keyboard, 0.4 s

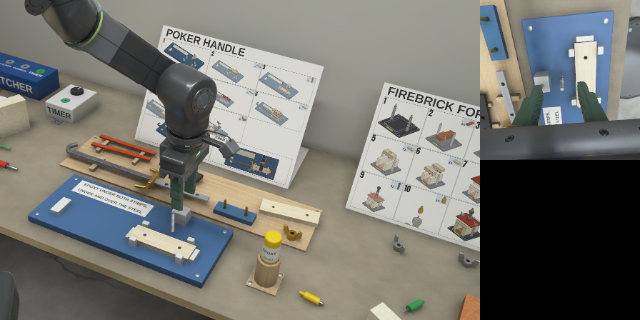R -44 652 765, 0 100 0, -37 0 -93, 44. Base. Camera 772, 6 59 81, 100 -10 0

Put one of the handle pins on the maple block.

> d59 f9 w62
